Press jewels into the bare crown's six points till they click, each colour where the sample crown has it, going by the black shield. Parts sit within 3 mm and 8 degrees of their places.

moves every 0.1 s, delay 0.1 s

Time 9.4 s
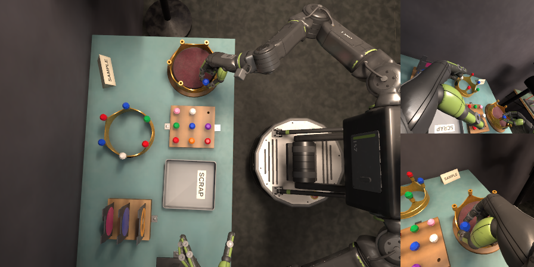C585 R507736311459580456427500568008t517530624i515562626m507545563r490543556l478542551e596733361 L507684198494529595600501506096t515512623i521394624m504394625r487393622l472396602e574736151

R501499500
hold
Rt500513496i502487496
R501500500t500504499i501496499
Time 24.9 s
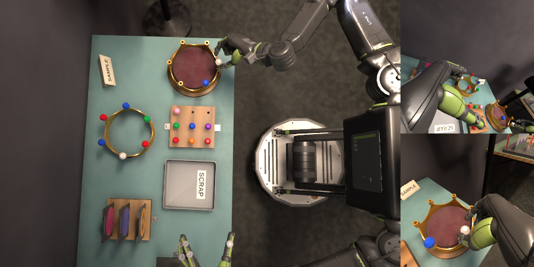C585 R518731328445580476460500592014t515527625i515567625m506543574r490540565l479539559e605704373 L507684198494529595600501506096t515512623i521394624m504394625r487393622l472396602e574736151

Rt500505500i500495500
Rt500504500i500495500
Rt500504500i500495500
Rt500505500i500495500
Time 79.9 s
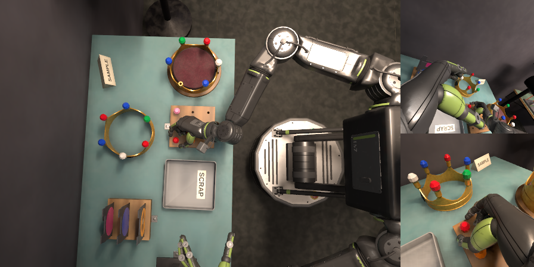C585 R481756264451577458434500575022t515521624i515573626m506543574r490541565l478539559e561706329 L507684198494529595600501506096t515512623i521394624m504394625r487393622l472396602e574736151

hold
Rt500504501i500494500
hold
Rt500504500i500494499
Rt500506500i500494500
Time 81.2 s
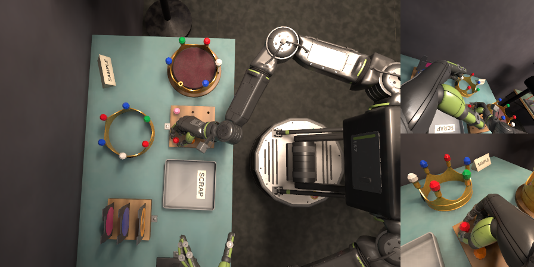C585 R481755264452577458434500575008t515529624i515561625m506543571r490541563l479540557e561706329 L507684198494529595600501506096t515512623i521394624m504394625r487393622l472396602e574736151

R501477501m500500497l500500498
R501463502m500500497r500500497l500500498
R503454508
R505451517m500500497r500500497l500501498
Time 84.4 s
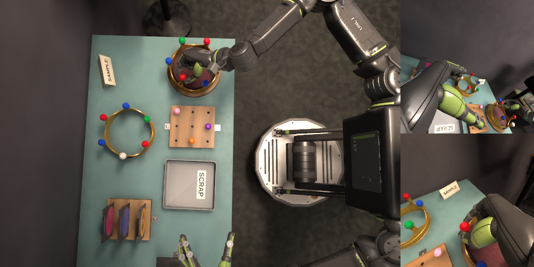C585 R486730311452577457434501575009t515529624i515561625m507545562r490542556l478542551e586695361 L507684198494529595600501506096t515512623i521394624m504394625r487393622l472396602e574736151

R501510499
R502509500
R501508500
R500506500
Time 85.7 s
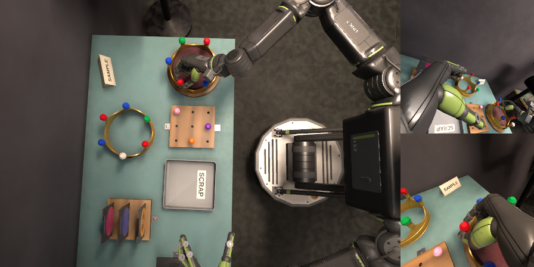C585 R485736311452577457434501575012t515527624i515564625m507545562r490542556l478542551e585697361 L507684198494529595600501506096t515512623i521394624m504394625r487393622l472396602e574736151

R501495500t500494500i500507500m500499505r500499504l501499504
R501489500t500497500i500505500m500499506l500499503
R502485499m500500506r500499507l501498506
R502486499m500500506l500500503
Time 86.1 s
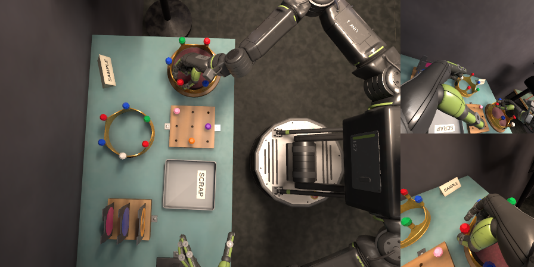C585 R485734311452577457434501575019t515523624i515570625m507544567r490541560l478541554e585696361 L507684198494529595600501506096t515512623i521394624m504394625r487393622l472396602e574736151

R502492499m499500506r500500504l500500503
Rm500500502r500500502l500500502
R501499500m500500502r500500502
Rm500500502r500500502
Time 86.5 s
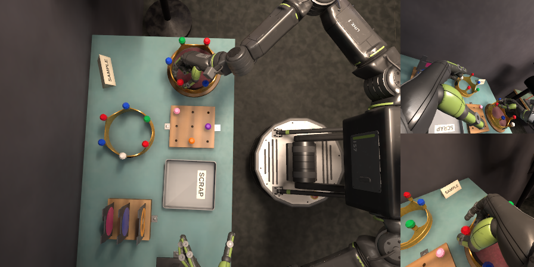C585 R486731311452577457434501575019t515523624i515570625m507544573r490540565l478540558e586696361 L507684198494529595600501506096t515512623i521394624m504394625r487393622l472396602e574736151

Rt500505500i499495500l501499502
hold
Ri500495500
Rt500504500i501494500
Rt500504500i501495500
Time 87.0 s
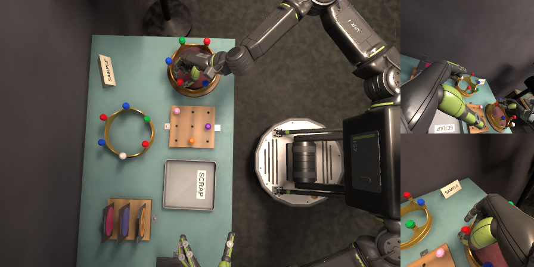C585 R486731311452577457434501575011t515528624i515564626m506543574r490540566l479539560e586696361 L507684198494529595600501506096t515512623i521394624m504394625r487393622l472396602e574736151

Ri500495500
Rt500504500i500495500
Rt500504500i500495500
Rt500504500i501494500
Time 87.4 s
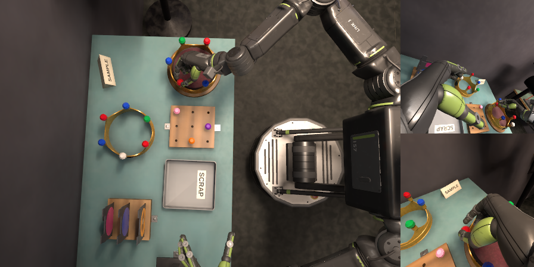C585 R486731311452577457434501575003t515533624i516558626m506544574r490540566l479539560e586696361 L507684198494529595600501506096t515512623i521394624m504394625r487393622l472396602e574736151

Rt500504500i501494500
Rt500504500i501494500
Rt500504500
Rt500504500
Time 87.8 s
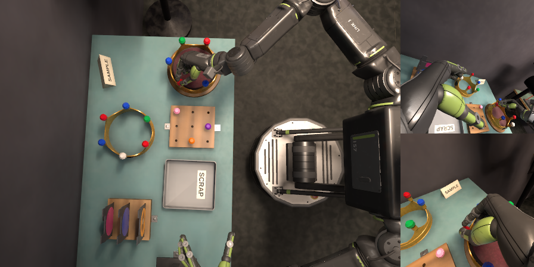C585 R486731311452577457434501575000t515537624i517553626m506544574r490540566l479539560e586696361 L507684198494529595600501506096t515512623i521394624m504394625r487393622l472396602e574736151

R501501500t500504500
R501505500t500505500
R501510500t500504499i500496499m500500499r500500499l500500499
R501512500t500505498m500500497r500500498l500500498
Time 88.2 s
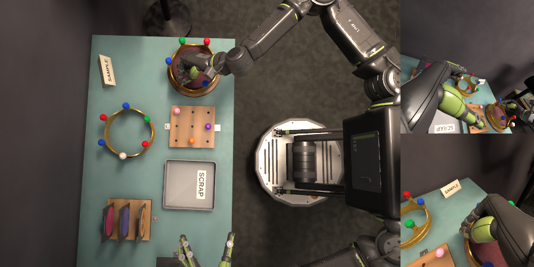C585 R486733311451576457434500575000t516539625i517551626m506544574r490540566l479539560e586696361 L507684198494529595600501506096t515512623i521394624m504394625r487393622l472396602e574736151

R502517500t500511496i502487495r500500497l500500497
R502522500t501517493i504481492m500500497r500500497
R501523499t501518493i504480491m500500497r500500497l501501497
R501521499m500500497r500500497
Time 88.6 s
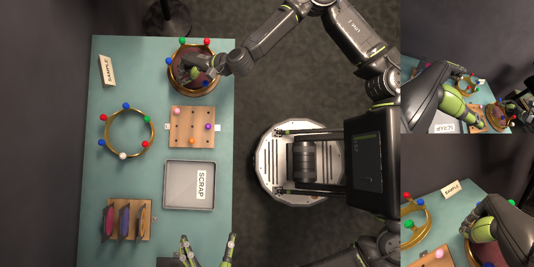C585 R485733311449574457434498575000t517539625i517551625m506544571r490540563l479539557e586698362 L508684198494529595600501506096t515512623i521394624m504394625r487393622l472396602e574736151

R502507499501499496500m500500497r500500497l501501498
R502493499m500500497r500500497l500501498e498491498
R501490499
R502492499i503483493m500500497r500501497l500500498
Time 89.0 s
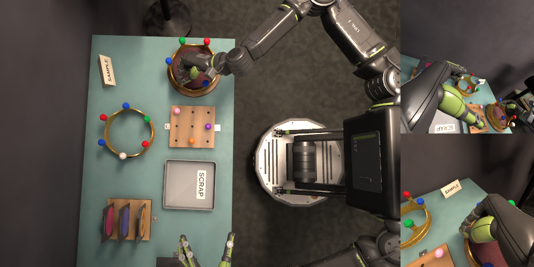C585 R485732311452577457434500575000t516540624i517549625m506544567r490540560l479540554e585695361 L507684198494529595600501506096t515512623i521394624m504394625r487393622l472396602e574736151

Rm500500497l500501498
Rm500500497r500501498
Rt500510497i501491497m500501498r500501499l500501499
Rt500509497i501493497m500501501r500501500l500500501
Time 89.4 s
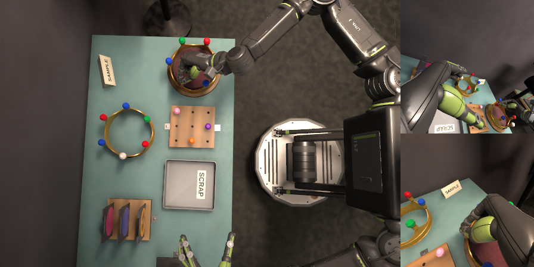C585 R486731311452577457434500575000t516540624i518549625m506544564r490541557l478541552e586695361 L507684198494529595600501506096t515512623i521394624m504394625r487393622l472396602e574736151

R500499500t500509497m500500502r500500502
R500498500t500506498i501497499m500500503l501499502
Rt500503499i500501500m500499504r500499503l501499502
Rt499503499m500499505r500499504l501499503
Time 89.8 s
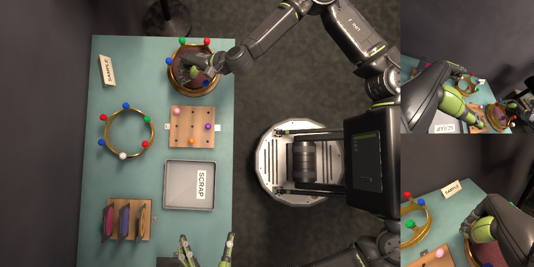C585 R485731311452577457434500575000t516538625i518549625m506544567r490541559l479541554e586695361 L507684198494529595600501506096t515512623i521394624m504394625r487393622l472396602e574736151

R501499500m500499505r500499504l500499504
hold
Rr500500502
Ri500501500m500501501
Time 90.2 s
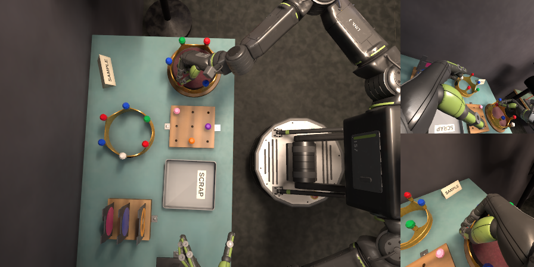C585 R485731311452577457434500575000t515538625i518549625m506543571r490540564l479540558e586695361 L507684198494529595600501506096t515512623i521394624m504394625r487393622l472396602e574736151

hold
Rm500500501
Rt500503499
hold
hold
hold
Rm500500499
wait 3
Rt500504498
hold
hold
Rt499505498i500499499m500500499r500500499l500500499
R501497500t500503499i500502500
R501492500t499490501i498516503m500501500r499500500l501500500
R502483500t499472501i497535503m500500502r500500502l500500502
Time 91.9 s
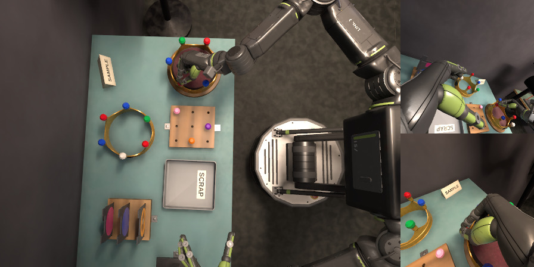C585 R485730311452576457434500575000t515536624i517550625m506543571r490540563l479540557e586695361 L507684198494529595600501506096t515512623i521394624m504394625r487393622l472396602e574736151

R505472499t500465500i498542501m500500503r500500502l500499502
R511466499i499533498m500500503r500500502l500500502
R521465500i500518497
R530469500500501500500t500496499i500506497
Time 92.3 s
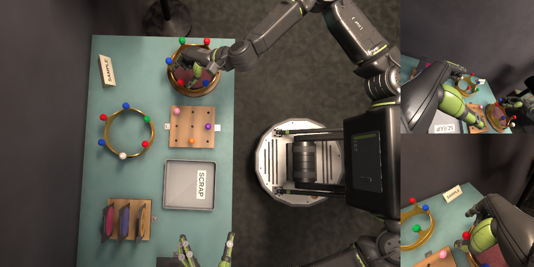C585 R490717311452576457434500575049t515503624i515590627m506544574r490540565l478539559e588690363 L507684198494529595600501506096t515512623i521394624m504394625r487393622l472396602e574736151

R537476499
R541482499
R540485499
R533488499t500501501i500499500
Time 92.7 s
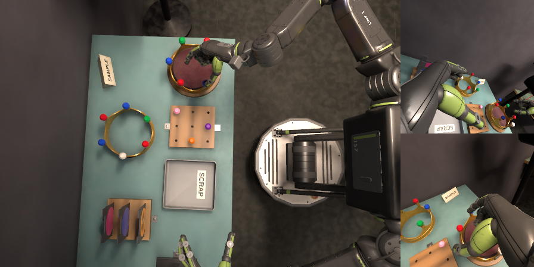C585 R504709311451576458434500575051t515502624i515591626m506544574r490540566l479539560e597688368 L507684198494529595600501506096t515512623i521394624m504394625r487393622l472396602e574736151

R523492500e513497506
R514495500e508497503
Re503498501
R502498499
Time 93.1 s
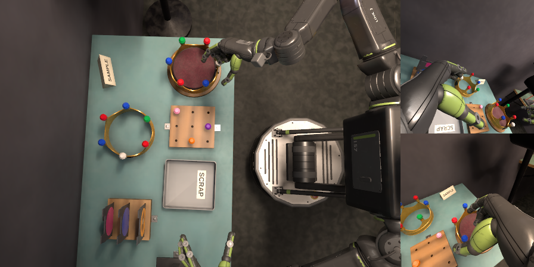C585 R513706311452576457434500575049t515503625i515591626m506544574r490540566l479539560e601687370 L507684198494529595600501506096t515512623i521394624m504394625r487393622l472396602e574736151

hold
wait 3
R502499499
hold
hold
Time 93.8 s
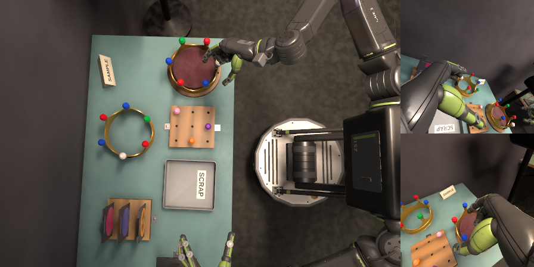C585 R513706310452577457434500575049t515503625i515591626m506544574r490540566l479539560e601687370 L507684198494529595600501506096t515512623i521394624m504394625r487393622l472396602e574736151

hold
hold
hold
hold
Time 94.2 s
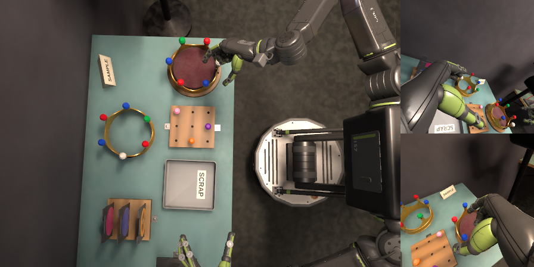C585 R513706310452577457434500575049t515503625i515591626m506544574r490540566l479539560e601687370 L507684198494529595600501506096t515512623i521394624m504394625r487393622l472396602e574736151

hold
hold
hold
hold
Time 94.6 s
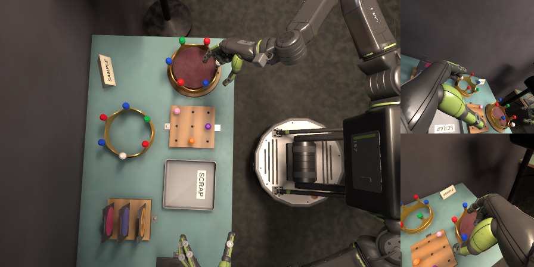C585 R513706310452577457434500575049t515503625i515591626m506544574r490540566l479539560e601687370 L507684198494529595600501506096t515512623i521394624m504394625r487393622l472396602e574736151

done
